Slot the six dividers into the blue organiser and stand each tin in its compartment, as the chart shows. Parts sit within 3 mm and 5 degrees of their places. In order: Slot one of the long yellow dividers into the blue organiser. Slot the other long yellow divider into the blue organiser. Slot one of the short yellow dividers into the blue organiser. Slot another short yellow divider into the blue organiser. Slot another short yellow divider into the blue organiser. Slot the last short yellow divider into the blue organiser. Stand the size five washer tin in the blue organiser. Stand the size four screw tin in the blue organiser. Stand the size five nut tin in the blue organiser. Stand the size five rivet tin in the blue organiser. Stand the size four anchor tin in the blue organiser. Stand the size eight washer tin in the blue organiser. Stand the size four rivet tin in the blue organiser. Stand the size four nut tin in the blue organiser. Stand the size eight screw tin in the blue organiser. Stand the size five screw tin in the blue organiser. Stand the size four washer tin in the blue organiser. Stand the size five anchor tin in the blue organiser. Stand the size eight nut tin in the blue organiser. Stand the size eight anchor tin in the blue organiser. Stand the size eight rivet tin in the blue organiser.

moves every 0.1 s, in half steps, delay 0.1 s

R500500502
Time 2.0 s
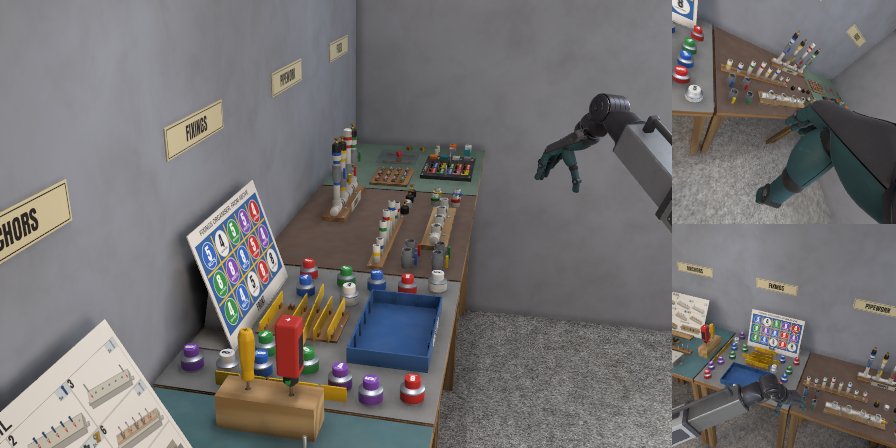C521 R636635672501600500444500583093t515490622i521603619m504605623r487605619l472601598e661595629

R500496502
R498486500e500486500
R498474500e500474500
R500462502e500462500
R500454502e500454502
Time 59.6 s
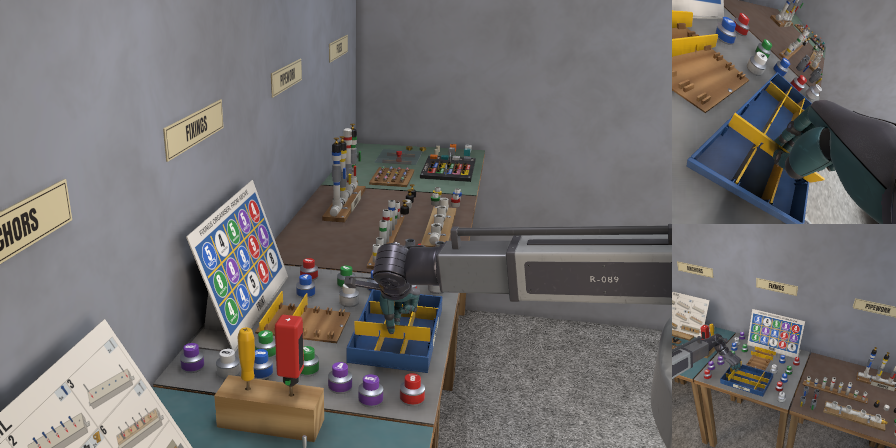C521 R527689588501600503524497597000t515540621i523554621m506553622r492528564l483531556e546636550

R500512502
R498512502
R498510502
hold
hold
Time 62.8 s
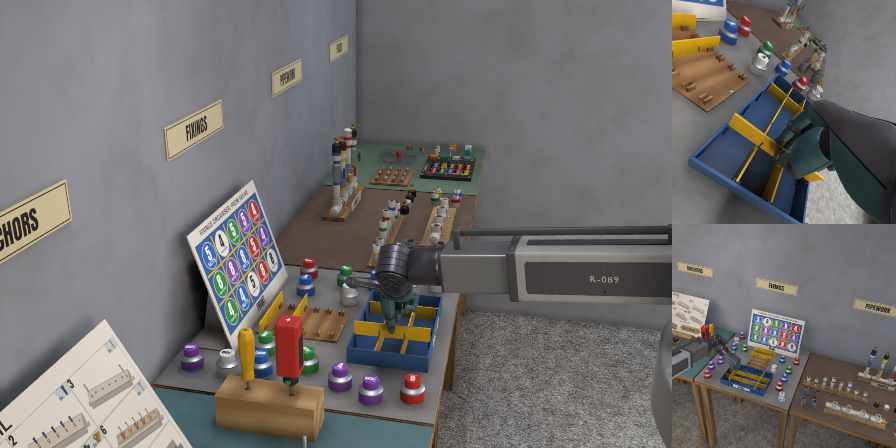C521 R527689588500600503522497597000t514541621i524554621m506554622r492528564l483531556e547635550

R500504502
R500508500
R498512500
R498514502
R500510502
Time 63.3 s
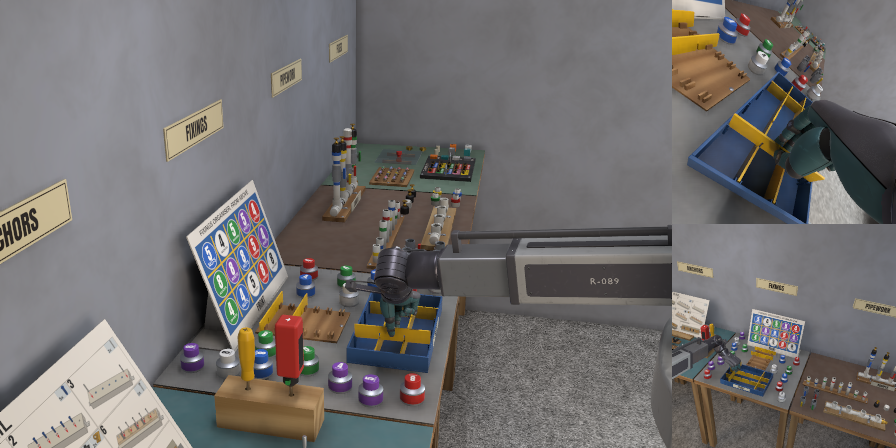C521 R527691588500600504523496597000t514541621i524554621m506554622r492528564l483531556e547637549

R500504502
R500502502
hold
hold
R500498500
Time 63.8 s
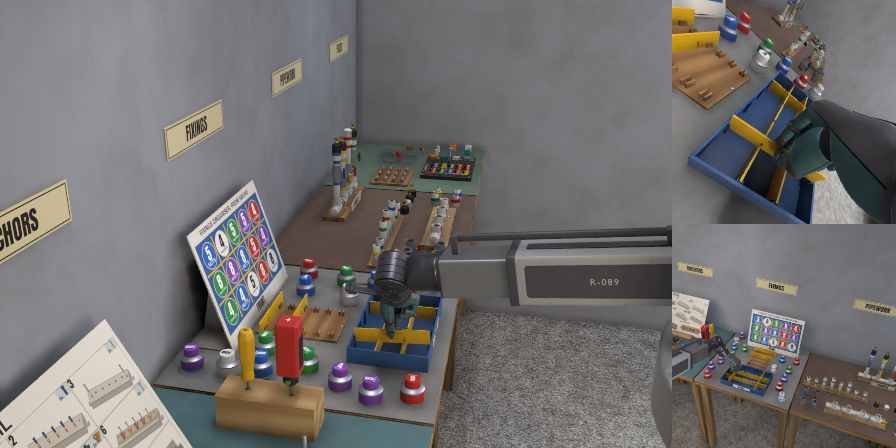C521 R527692588500600504523496597000t514541621i524554621m506554622r492528564l483531556e547638550

hold
R498500502
R498504502
hold
hold
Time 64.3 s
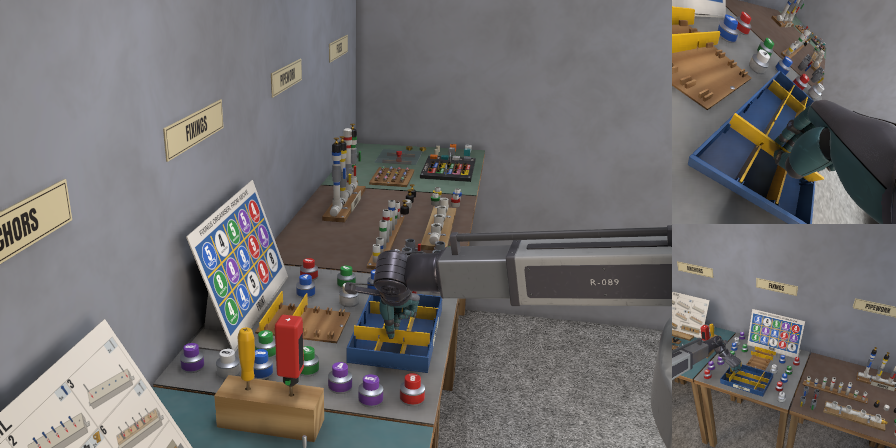C521 R527692588500600504523496597000t514541621i524554621m506554622r492528564l483531556e546638550

Rt501511496i499494498
hold
R500502502
R500510502
R500518502
R500524502
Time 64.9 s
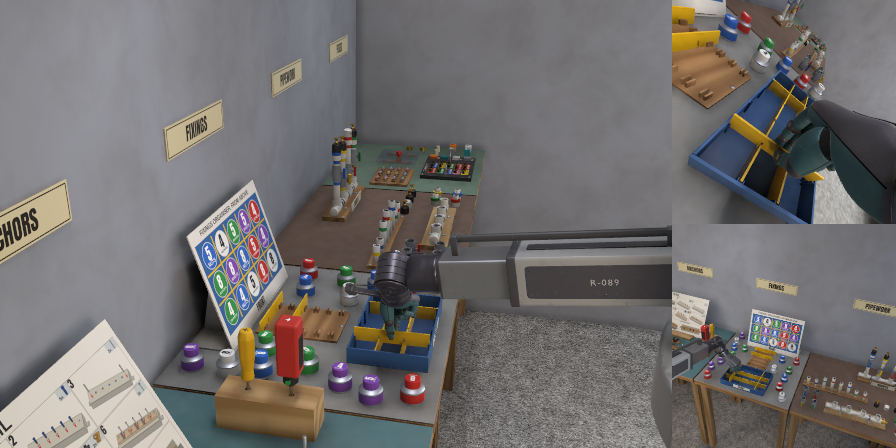C521 R527693588500600504523496597000t514540622i524554621m506554622r492528564l483531556e547639550

R500524502
R498518502
R498510500t501509497i499496499m500495499
Rt500503499i500499500m500498500r500500499
R500502502t500499500i500501500m500500499r500500501
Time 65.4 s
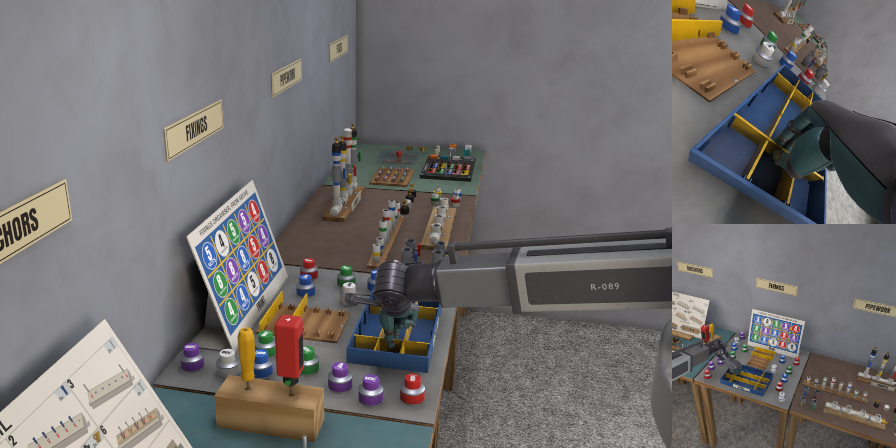C521 R527698588500600504523496597000t514540622i524554621m506554623r492528564l483531556e546643550

Rm500501499r499500500
Rt500499500i500501500r500500499
Ri500501500m500501500r500500499
Rt500497500i500503501m500503500
Rt500495500i500505501m500505500r500500503l500500502
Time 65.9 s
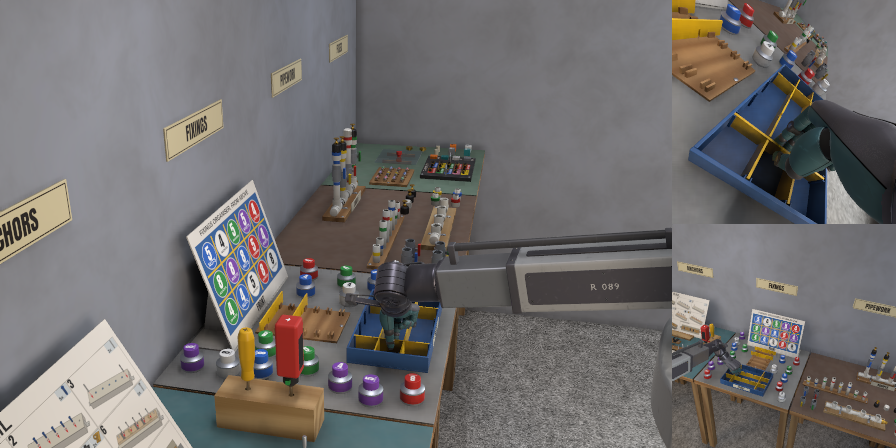C521 R527698588500600504523496597002t514538622i524556621m506556622r492528565l483530556e546643550

Rm500505500r500500505l499500508
Ri500503501r499502508l499500507
Rt501499500r499502507l499501509
Rr499501503
Rr500501503l500502505
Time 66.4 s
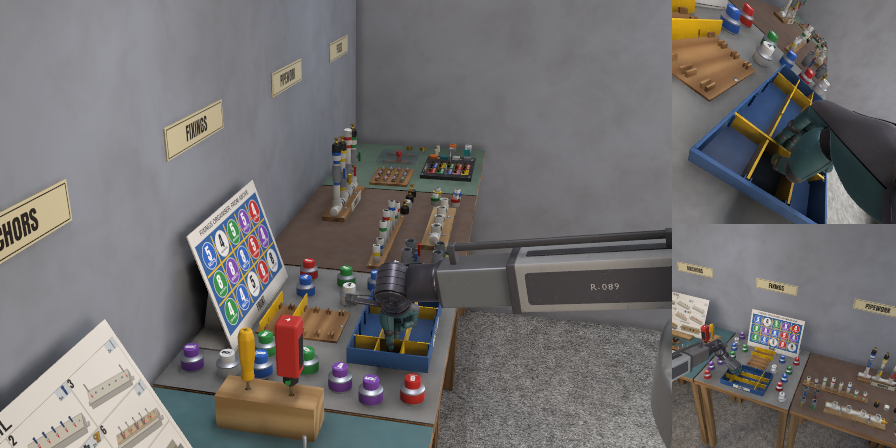C521 R527698588500600504523496597013t514534622i524561623m506561622r492530573l482530564e546643550

Rr500501503l500501502
Rl500501502
Rl500501502
hold
R498498500
R498488500
R500474502
R500456502
